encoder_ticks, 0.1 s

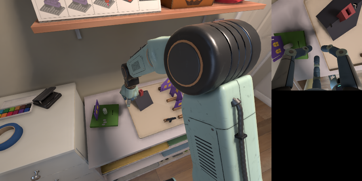R joints -7 19 103 -1 37 148, 509 62 128, 20 3 -98, -76 -62 -17, 30, tips 0 -23 147, 19 11 146, -20 12 146. Torso joints 225. Base. Camera 52 183 676, 67 -24 -70, -34 -94 0
1973,2268,3217,2039,2464,3735,30,0,-23,147,19,11,146,-20,12,146,225,0,0,2048

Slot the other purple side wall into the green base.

2040,2254,3237,2062,2481,3721,30,0,-23,146,19,12,146,-20,12,146,225,0,0,2048
